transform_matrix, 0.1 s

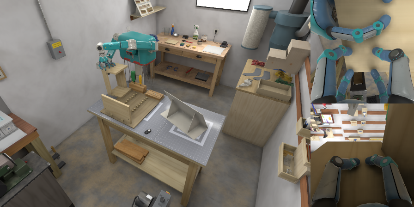R 443 62 1254, -13 98 16, -70 -21 69, 21, tips 0 -15 120, 17 0 121, 0 19 123, -19 0 122. L 533 39 1274, 0 8 -100, -76 65 5, 56, tips 0 35 123, 34 0 123, 0 -35 123, -35 0 123. Base. Camera 1525 1389 2123, -62 -46 -63, -59 81 0
right matrix: -0.707 -0.696 -0.130 0.443 0.024 -0.207 0.978 0.062 -0.707 0.688 0.162 1.254; gripper: 0.021; thumb: 0.000 -0.015 0.120; index: 0.017 0.000 0.121; middle: 0.000 0.019 0.123; ring: -0.019 0.000 0.122
left matrix: -0.648 -0.762 -0.002 0.533 -0.759 0.646 0.077 0.039 -0.057 0.051 -0.997 1.274; gripper: 0.056; thumb: 0.000 0.035 0.123; index: 0.034 0.000 0.123; middle: 0.000 -0.035 0.123; ring: -0.035 0.000 0.123
base: 0.000 0.000 0.000

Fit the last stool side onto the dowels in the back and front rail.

right matrix: -0.710 -0.692 -0.131 0.444 -0.005 -0.181 0.983 0.062 -0.705 0.698 0.126 1.241; gripper: 0.006; thumb: 0.000 0.012 0.099; index: -0.022 0.002 0.086; middle: 0.000 -0.023 0.084; ring: 0.022 0.000 0.085
left matrix: -0.655 -0.756 -0.002 0.535 -0.754 0.653 0.077 0.038 -0.057 0.052 -0.997 1.286; gripper: 0.066; thumb: 0.000 0.041 0.124; index: 0.043 0.000 0.125; middle: 0.000 -0.040 0.123; ring: -0.043 0.000 0.124
base: 0.000 0.000 0.001
